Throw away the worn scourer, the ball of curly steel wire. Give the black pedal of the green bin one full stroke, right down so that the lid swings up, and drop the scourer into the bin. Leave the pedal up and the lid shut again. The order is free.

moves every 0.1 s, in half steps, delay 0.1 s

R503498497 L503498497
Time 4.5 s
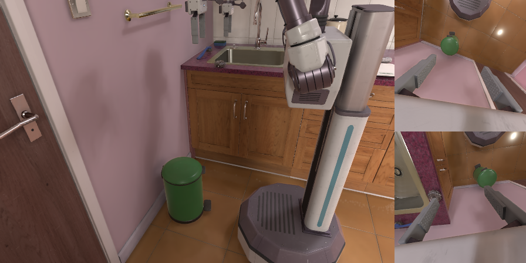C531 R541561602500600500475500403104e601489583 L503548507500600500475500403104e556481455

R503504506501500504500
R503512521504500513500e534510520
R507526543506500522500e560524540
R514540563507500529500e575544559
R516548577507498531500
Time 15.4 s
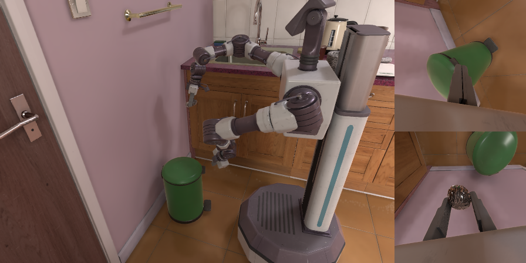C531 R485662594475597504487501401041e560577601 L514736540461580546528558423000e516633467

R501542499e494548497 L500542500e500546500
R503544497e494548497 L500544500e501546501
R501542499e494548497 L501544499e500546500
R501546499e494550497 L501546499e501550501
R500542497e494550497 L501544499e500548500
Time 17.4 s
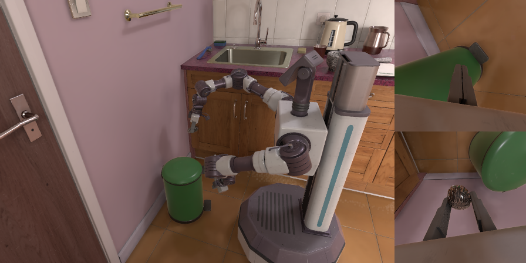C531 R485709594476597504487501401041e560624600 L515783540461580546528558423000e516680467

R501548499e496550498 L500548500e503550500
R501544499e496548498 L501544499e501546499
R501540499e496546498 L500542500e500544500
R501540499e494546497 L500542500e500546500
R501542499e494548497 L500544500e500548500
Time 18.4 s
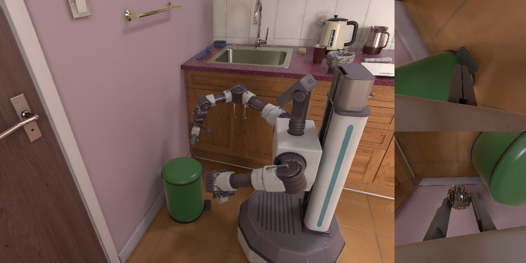C531 R485731594475597504487501401041e560647600 L514806540461580546528558423000e516702467

R501514499e496522496 L500516500e500520500
R500506497
hold
R501500499
hold
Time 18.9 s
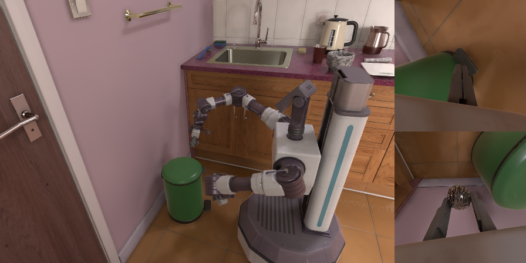C531 R485735594475597504487501401041e560651600 L514809540461580546528558423000e515706467

hold
L482510501
L464524503
L450546505
L452558506
L467560503
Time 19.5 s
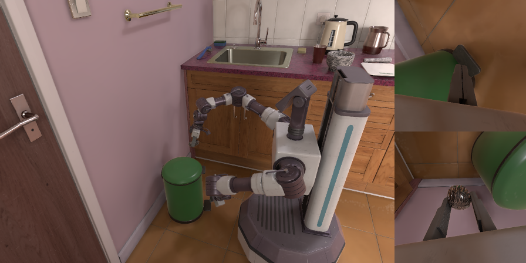C531 R485735594475597504487501401041e560651600 L508814540461580546528558423000e517708467

L484550501500500500500
L497540500
L500530500
L501532499
L500538497e527540497
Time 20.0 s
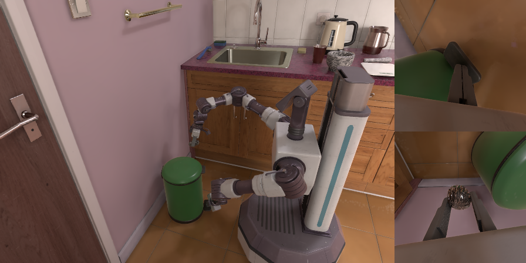C531 R485735594475597504487501401041e560651600 L504825541461580546528558424000e523716469

L500542497e531546496
L502542496e534544496
L502532496
hold
hold
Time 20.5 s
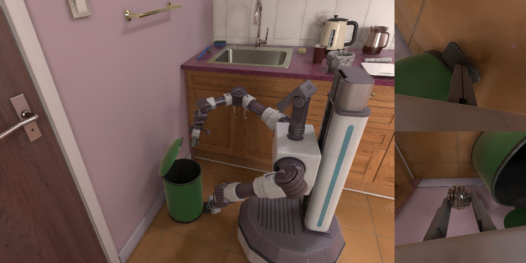C531 R485735594475597504487501401041e560651600 L504831541461580547528558424000e528723468

hold
hold
R493498477 L503510497
R484500453 L504512496
R472500422
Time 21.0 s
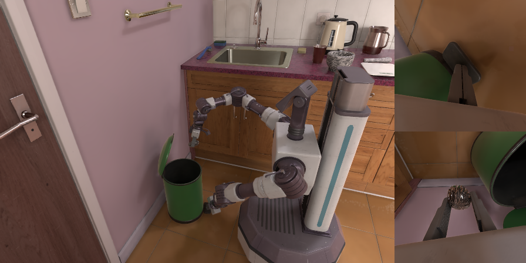C531 R484735591475597504487500401041e560651600 L504831541461580546528558424000e528724468

R465500405501500499500 L503514494
R458500392
R457502388e437498431
R457510388e438504426
R460522391e443512425
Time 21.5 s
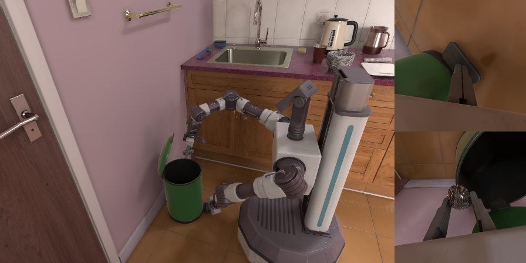C531 R475735567476597505487501401041e547651588 L504832541461579547528558424000e528724468

R463546403
R468566418 L504514496
R480570445
R489556467499498501540
R495532486500498503540
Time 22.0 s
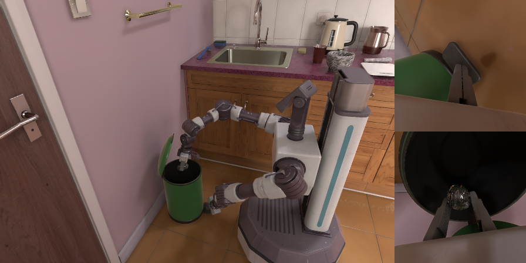C531 R467749547476597505487502401041e534659571 L504832541461579547528558424000e528724468

R497512494500500500540
R501500499500500500540
R501498501500500500540
R501498501500500500540
hold
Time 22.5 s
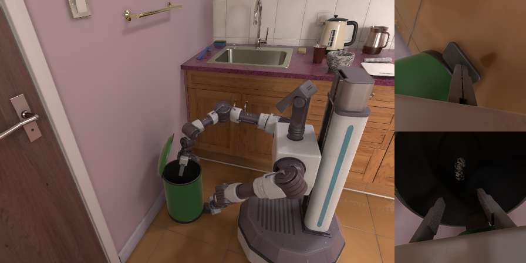C531 R467751546476597504487501401077e534662570 L504832541461579547528558424000e528724468

hold
hold
hold
hold
hold
